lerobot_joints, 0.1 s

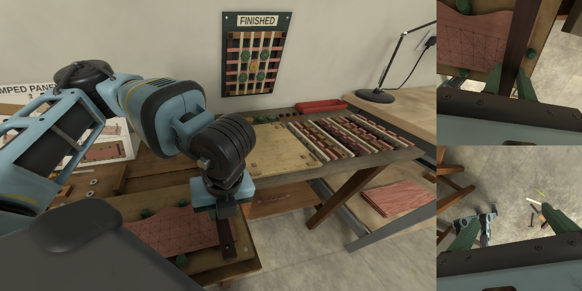R joints 157 83 -104 124 104 -103 42, 379 -399 955, 0 1 -100, 1 -100 -1, 110. L joints 135 34 -93 133 -80 86 -42, 350 107 888, -1 0 -100, 65 -76 -1, 27. Torso joints 320. Base. Head 29 41. Camera 215 40 1228, 66 36 -66, 48 -88 0
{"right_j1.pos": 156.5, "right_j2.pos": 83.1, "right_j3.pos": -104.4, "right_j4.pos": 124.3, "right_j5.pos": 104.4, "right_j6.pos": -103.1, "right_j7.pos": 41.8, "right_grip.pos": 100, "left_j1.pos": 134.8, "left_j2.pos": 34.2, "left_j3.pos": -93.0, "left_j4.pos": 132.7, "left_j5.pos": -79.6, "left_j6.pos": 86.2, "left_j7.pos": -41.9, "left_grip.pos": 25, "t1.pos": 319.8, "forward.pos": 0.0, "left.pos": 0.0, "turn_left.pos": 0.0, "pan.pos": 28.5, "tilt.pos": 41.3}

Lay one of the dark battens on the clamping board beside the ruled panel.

{"right_j1.pos": 156.5, "right_j2.pos": 83.2, "right_j3.pos": -104.4, "right_j4.pos": 124.3, "right_j5.pos": 104.3, "right_j6.pos": -103.1, "right_j7.pos": 41.7, "right_grip.pos": 100, "left_j1.pos": 134.8, "left_j2.pos": 35.1, "left_j3.pos": -92.9, "left_j4.pos": 131.9, "left_j5.pos": -79.5, "left_j6.pos": 86.7, "left_j7.pos": -43.5, "left_grip.pos": 0, "t1.pos": 319.8, "forward.pos": 0.1, "left.pos": 0.0, "turn_left.pos": 0.0, "pan.pos": 28.5, "tilt.pos": 41.3}
